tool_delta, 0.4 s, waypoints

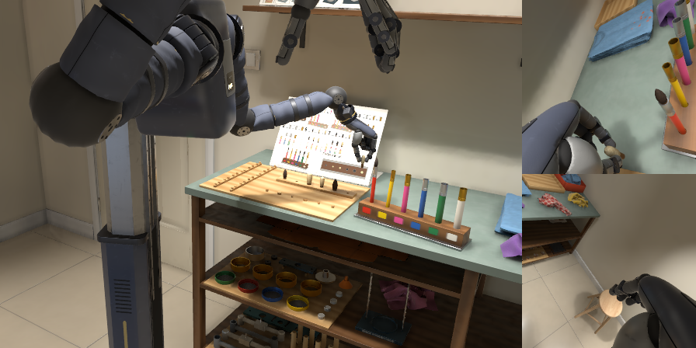R 87 62 598, 0 100 0, 100 0 -9, 96, tips 15 -12 123, 21 106 124, 4 106 125, -13 107 122, -28 104 102. L 350 480 1556, 0 100 0, -100 0 -6, 1, tips 15 -36 124, 16 -59 125, 6 -45 67, -10 -41 59, -22 -41 53. Base. Camera 643, 1 33 94, 100 -3 0

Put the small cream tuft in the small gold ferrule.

R500500500 L595460440501501518499t501496499i501503499m500500500r500500501l500500500 B500500500
